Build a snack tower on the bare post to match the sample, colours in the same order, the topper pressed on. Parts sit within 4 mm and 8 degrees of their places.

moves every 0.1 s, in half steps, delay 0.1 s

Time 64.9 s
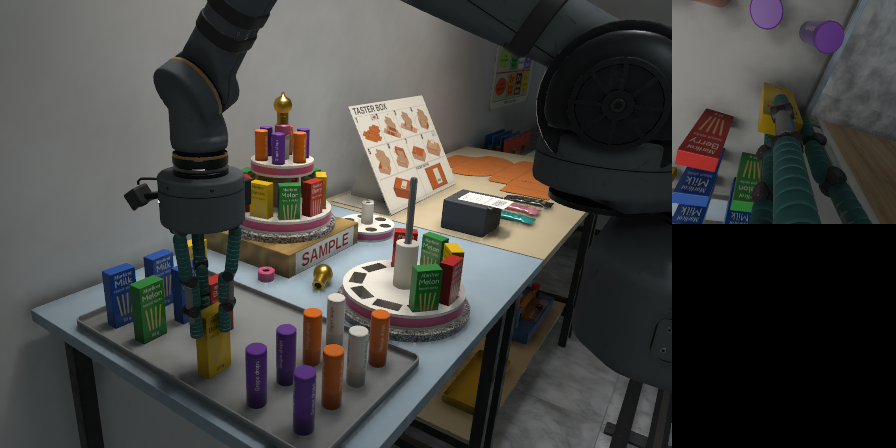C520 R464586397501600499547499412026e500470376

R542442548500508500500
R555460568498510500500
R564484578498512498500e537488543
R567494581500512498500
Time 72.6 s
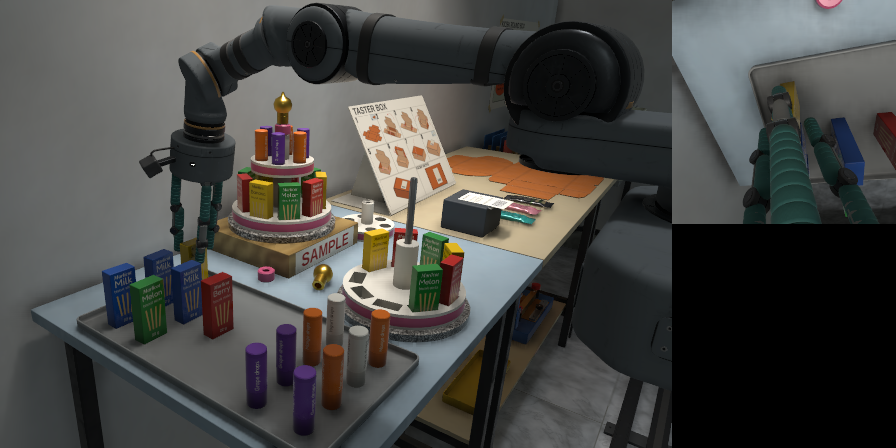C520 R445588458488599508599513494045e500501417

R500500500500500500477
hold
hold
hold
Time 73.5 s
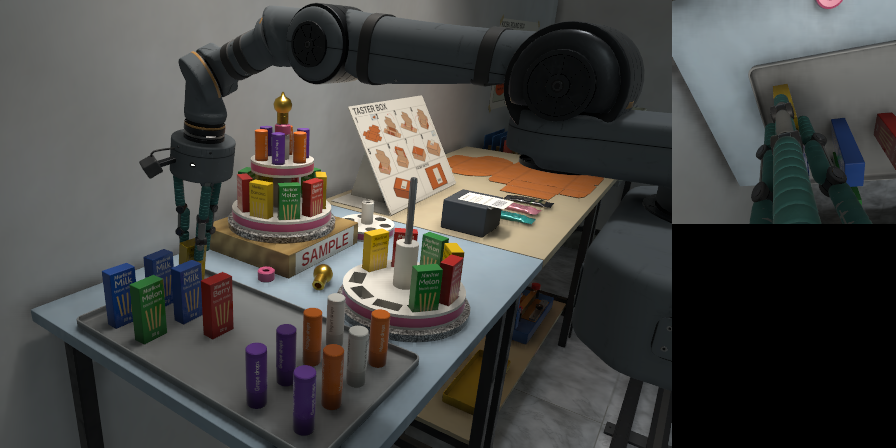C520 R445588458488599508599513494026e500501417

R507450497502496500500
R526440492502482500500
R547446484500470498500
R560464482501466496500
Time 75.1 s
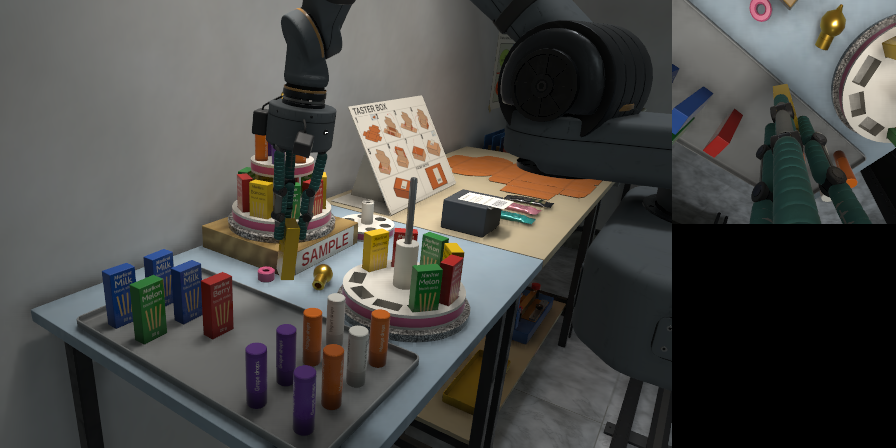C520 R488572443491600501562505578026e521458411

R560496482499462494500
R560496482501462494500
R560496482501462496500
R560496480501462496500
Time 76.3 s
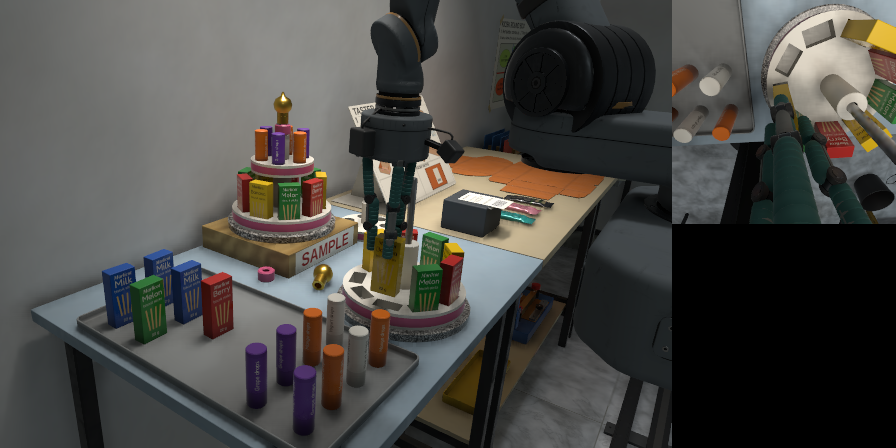C520 R524574432500600499487501599026e538446410

R500508498
hold
hold
hold
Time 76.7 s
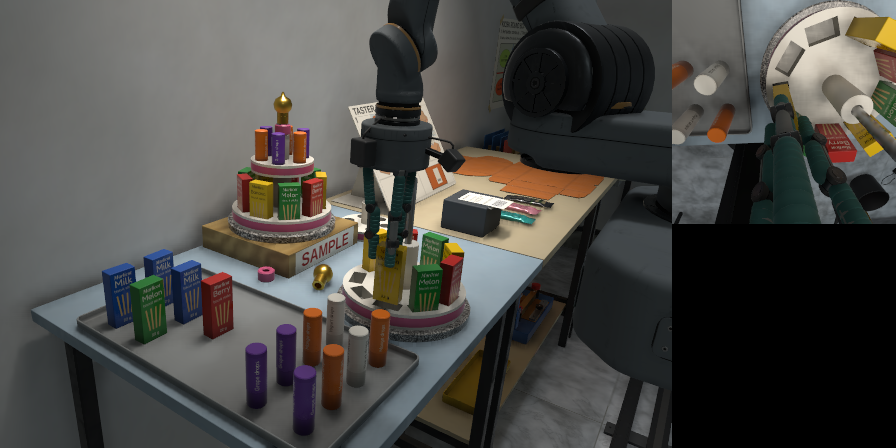C520 R525576431500600499486501599026e536448412

R500506502
R502510500
R502510500
R502510500
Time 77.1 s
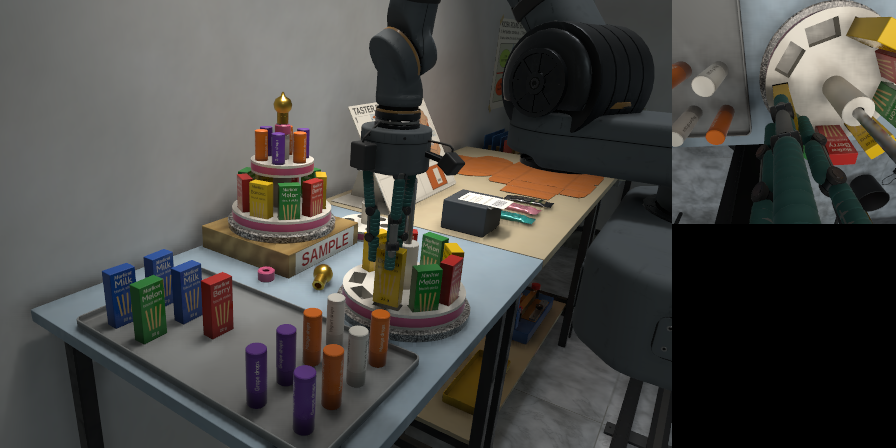C520 R525577432501600499486501599026e536448413

R500512500
R500512500
R500510500
R500510500
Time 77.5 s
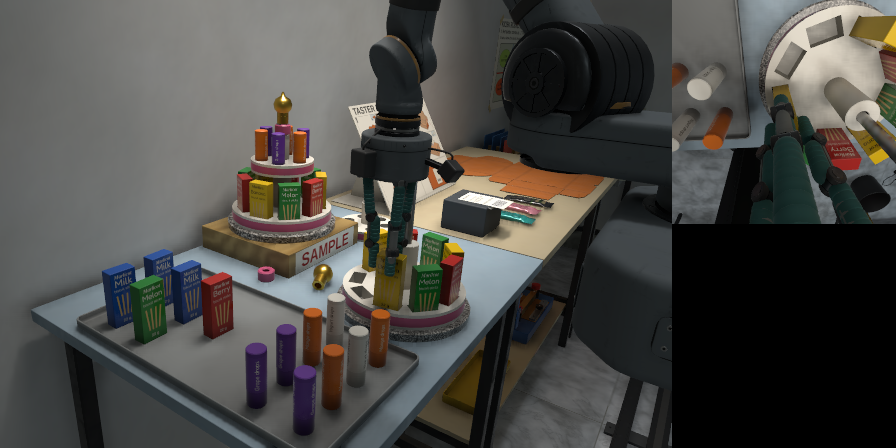C520 R525580432501600499486501599026e535450415

R500512500
R498512500
R498510502
R500510502
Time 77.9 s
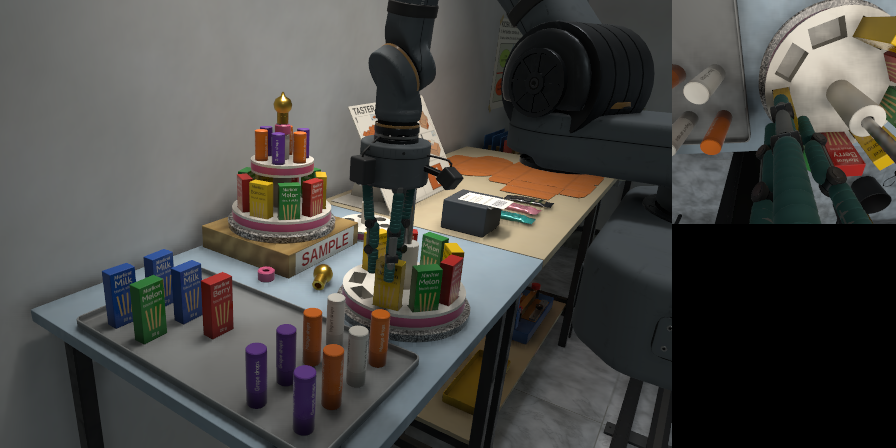C520 R525582432501600499486501599026e533452416

R500508500500500500510
R500504500500500500508
hold
hold
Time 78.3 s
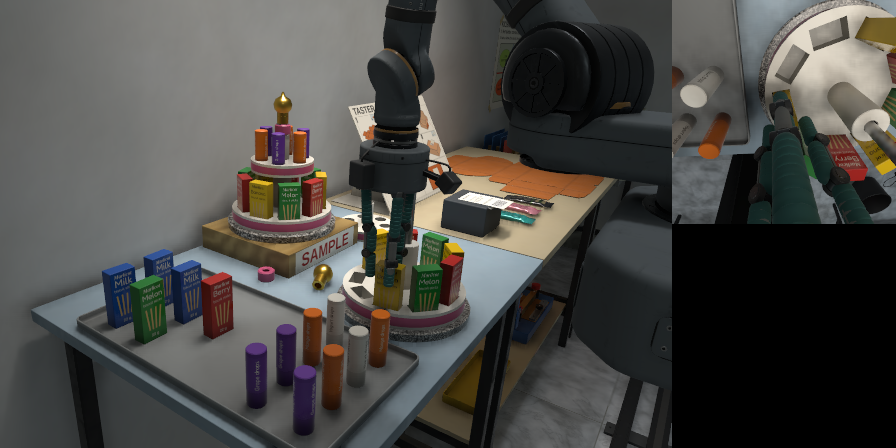C520 R525584432501600499486501599035e533453417

hold
hold
R498478500
R492454499500502500507
R471438493500508500500
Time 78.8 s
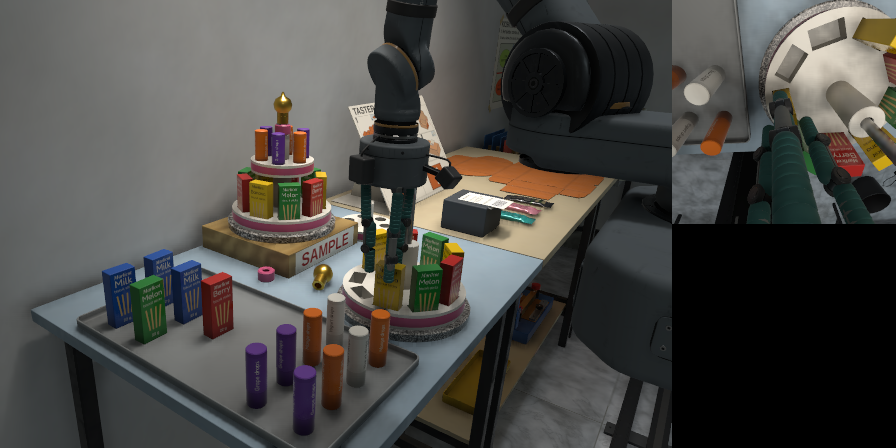C520 R524580432501600499486501599035e533452416

R443440488500514500500
R418462484498518500500
R402488481498522500500
R396502482500524500500
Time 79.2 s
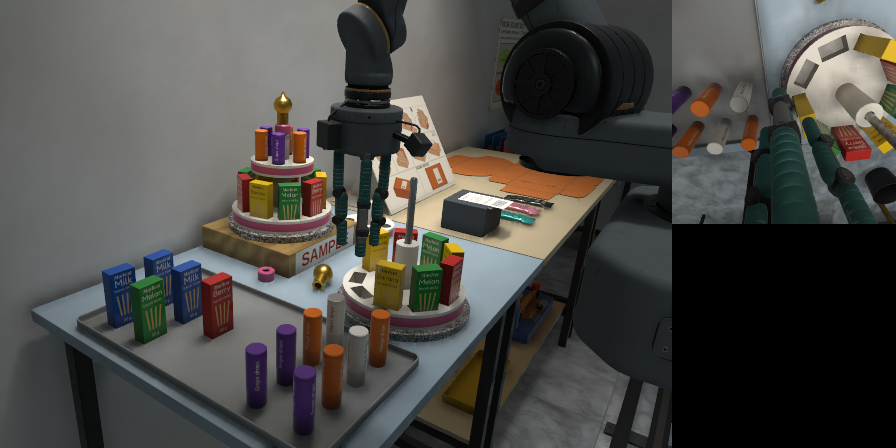C520 R511570429501600499497501600041e532446405

R394504480500524500500
R394504478500524502500
R396504480502524502500
R398506482502524502500
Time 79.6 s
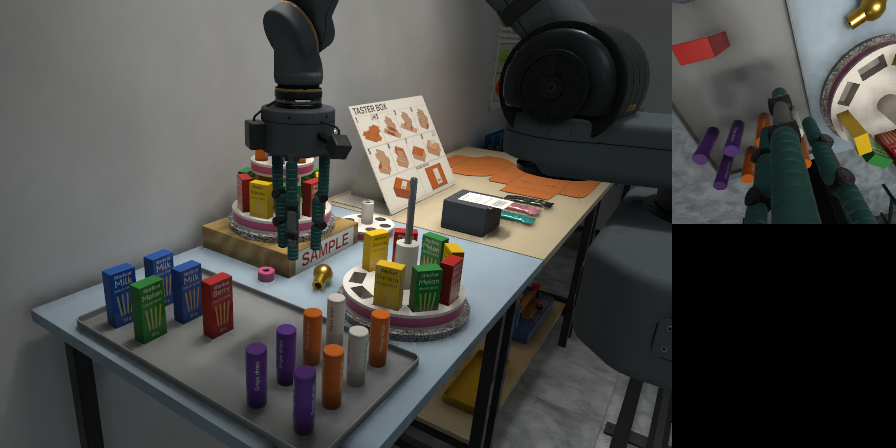C520 R488571425501600499516501599042e519452401

R398506480500522502500
R396504480500522502500
R396504480502524502500
R398504482502524502500
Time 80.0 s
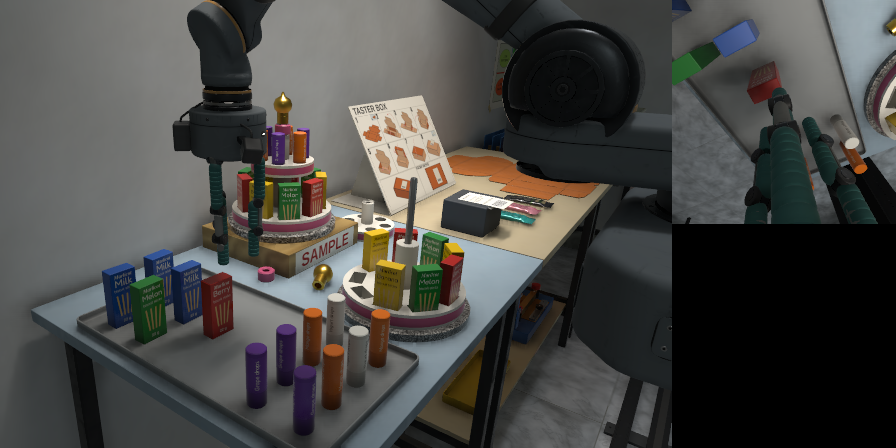C520 R465572421502600499533500594042e506462397

R400506483499522504500
R407506484499520504500
R417504488502518502500
R431508490502516502500
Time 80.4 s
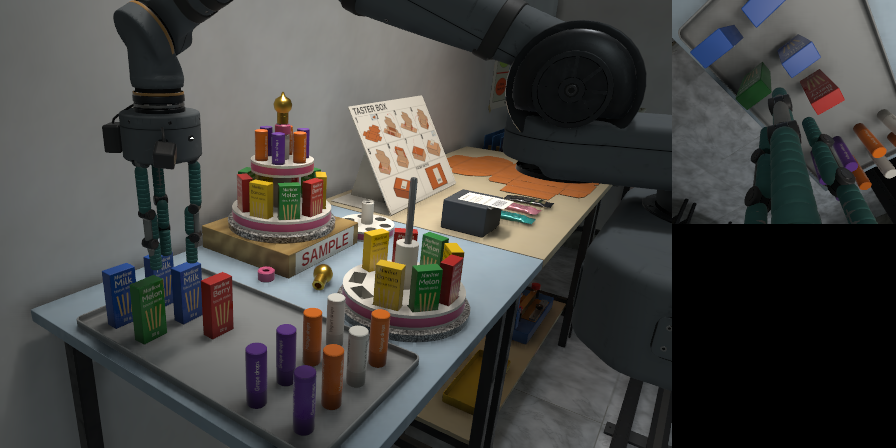C520 R445573417502600499549500587041e495477395

R454522494501510504500
R476526500499504504500
R489514502
hold
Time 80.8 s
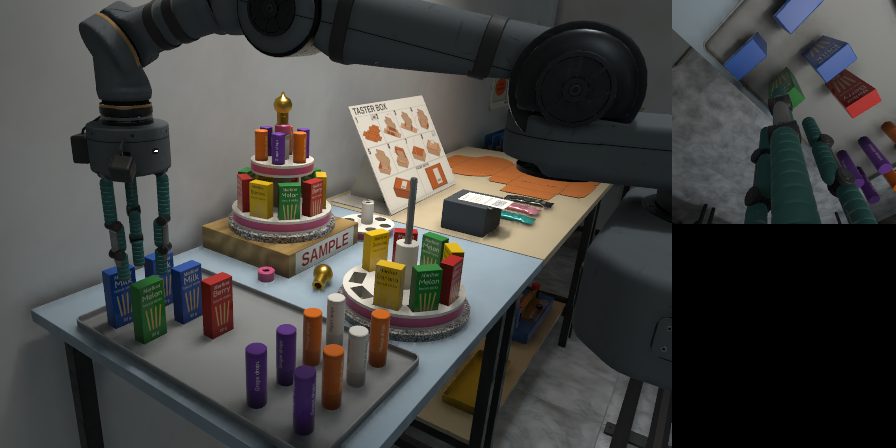C520 R436577416501600499555500584041e489492394

hold
hold
hold
R500514502
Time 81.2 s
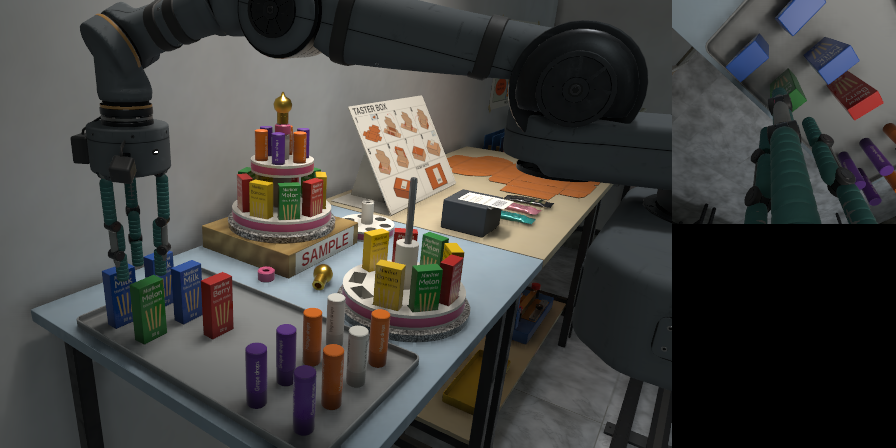C520 R436577416500600499554501584042e489493394

R500526500502500500500
R500536500
R498538500
R500534502
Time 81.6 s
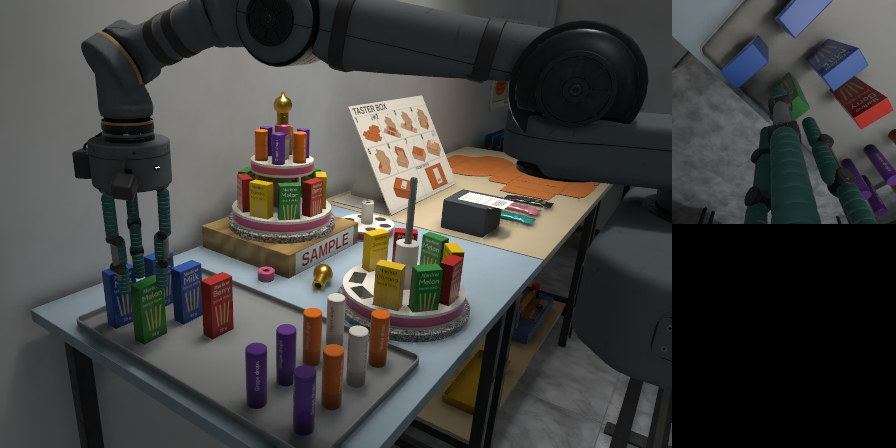C520 R436583416500600500554500584042e489495394

R500526502500502500500
R500514500
hold
hold
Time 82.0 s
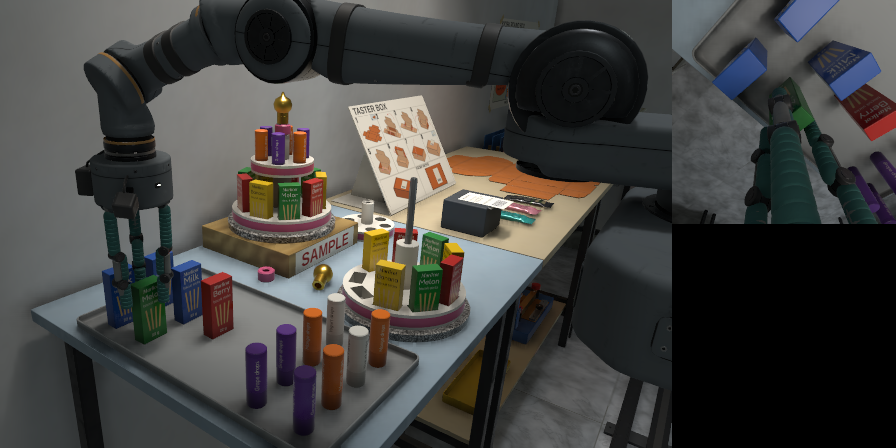C520 R436588416501600500555500583042e488499395

R500498500502500500481
hold
hold
hold
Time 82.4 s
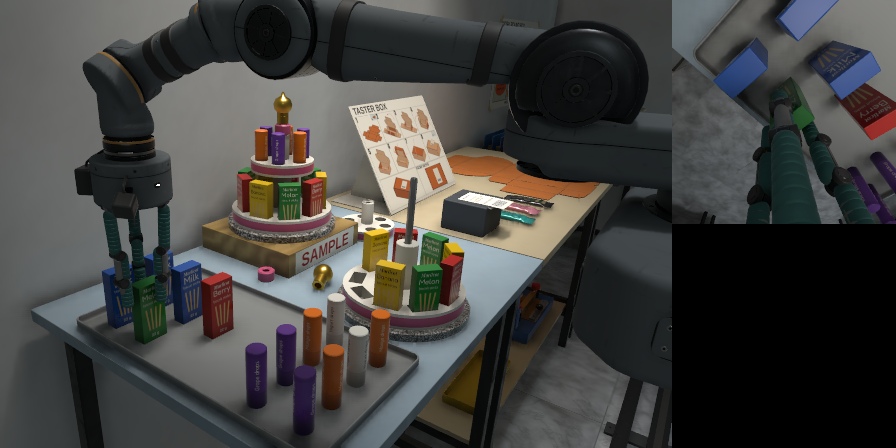C520 R436588416500600501555499583032e488498394

hold
hold
hold
hold
R500476502
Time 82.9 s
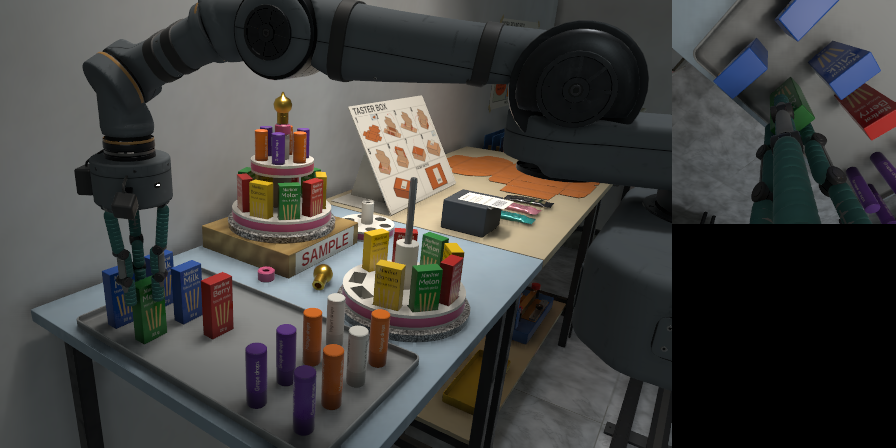C520 R436588416501600501555499583026e488498394

R500448502
R502420500500500502500
R506402499500498502500
R519398505502498502500
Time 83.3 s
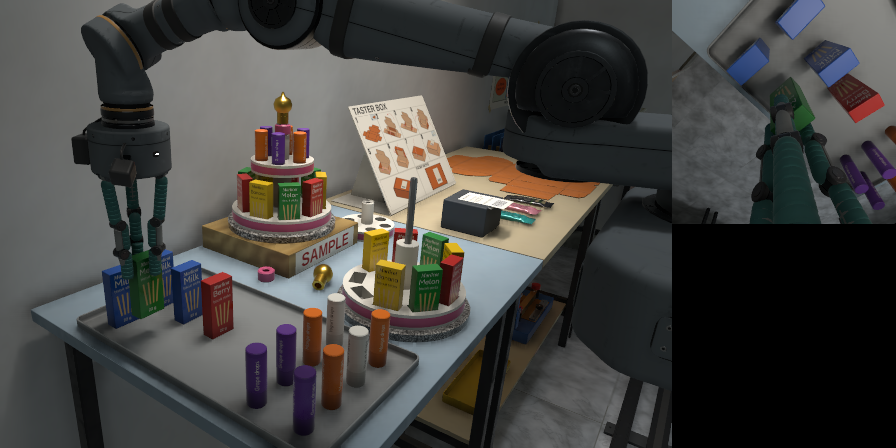C520 R436575417499600501555500583026e490491394

R538406517502496500500
R564434529500494500500
R587464539498492498500
R598492545498490498500
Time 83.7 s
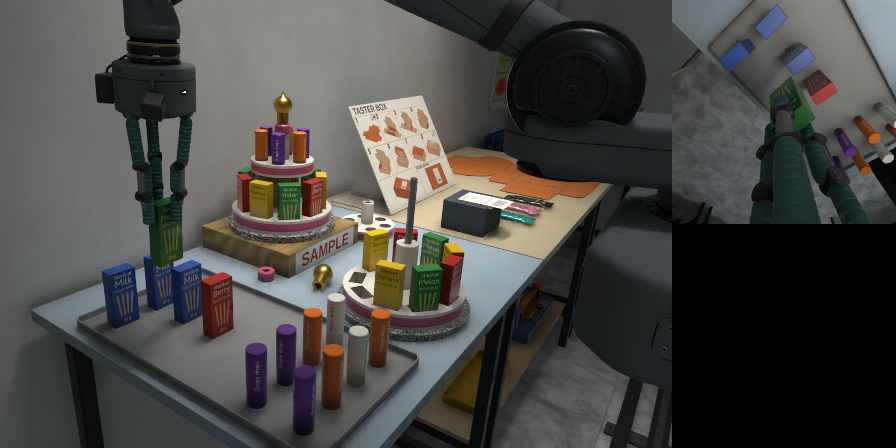C520 R446557421497600502552500586026e498471394

R599510548498488498500
R597518547499488496500
R598520545499488496500
R598522545499490496500
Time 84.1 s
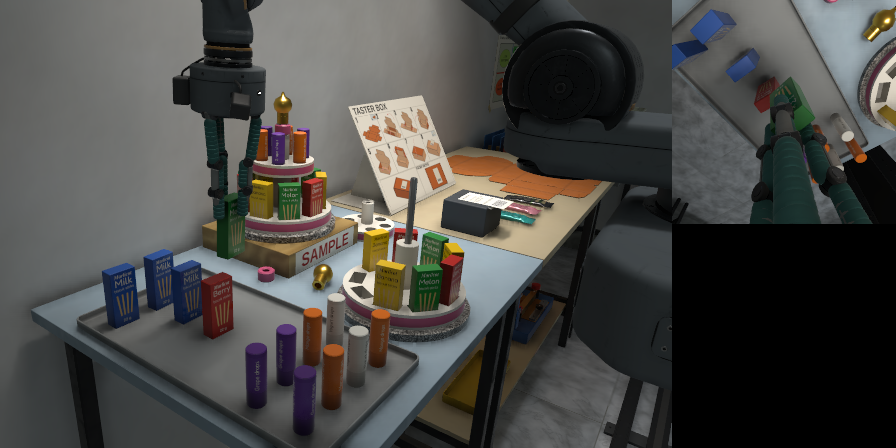C520 R467559431498600501544500590026e511458400

R597520547500490498500
R595520547500488498500
R598520545500488498500
R598520545499490496500
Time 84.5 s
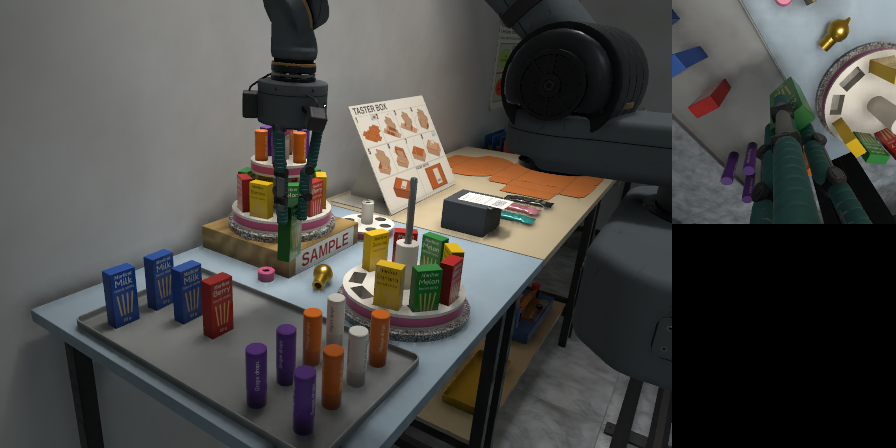C520 R489564441498600500536500593026e521453407

R597522547499490496500
R594526545498490498500
R584530541500490498500
R554536526
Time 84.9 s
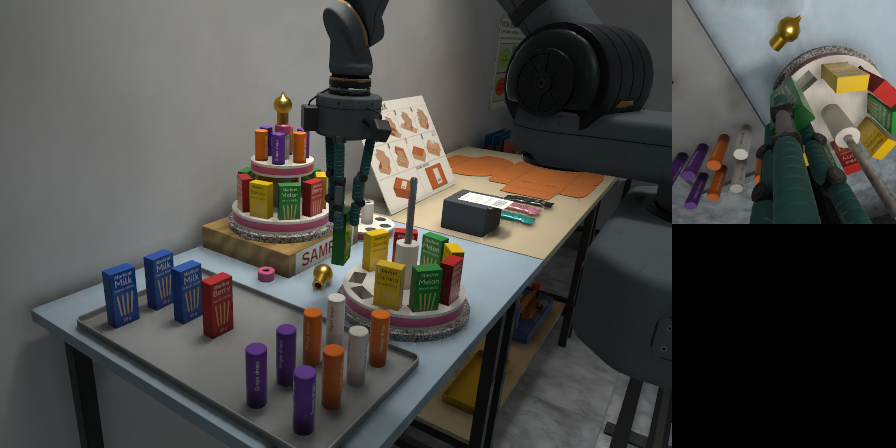C520 R510569451500600499528501596026e531452417

R525540510500498498500
R506526503
R500508500
hold
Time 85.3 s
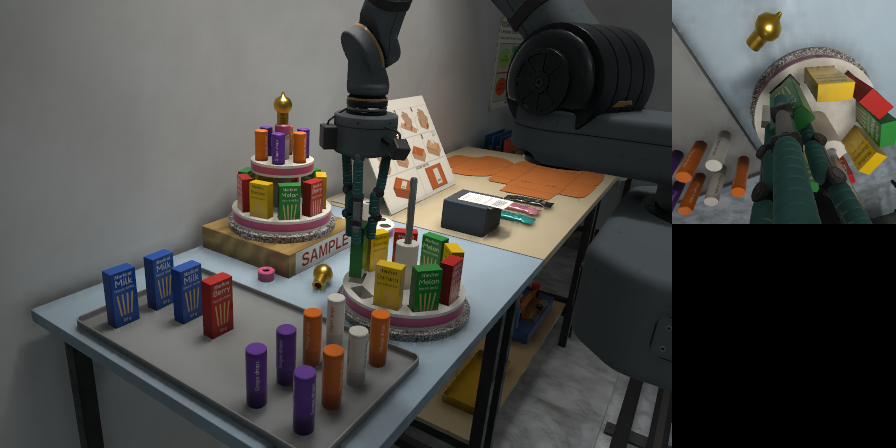C520 R515576453501600499526501597026e534455423

hold
hold
R498504500
R500510500502500500500
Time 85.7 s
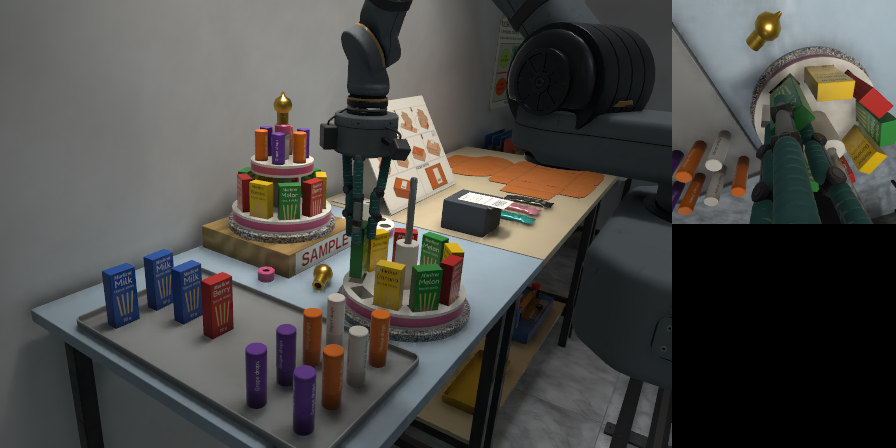C520 R515576453501600499526500597026e533455422

R500512500
R500510498502500500500
R500510500
R500512500
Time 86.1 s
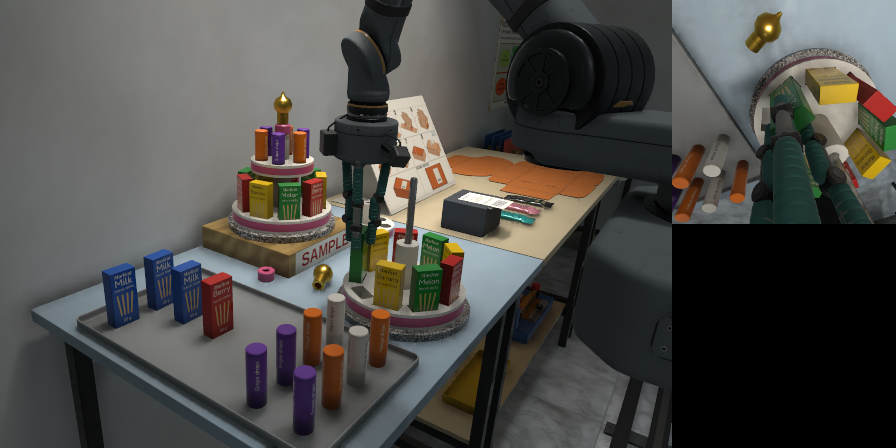C520 R515578453500600501526499597026e533456423

R500512500
R500512500
R500510498
R500510500
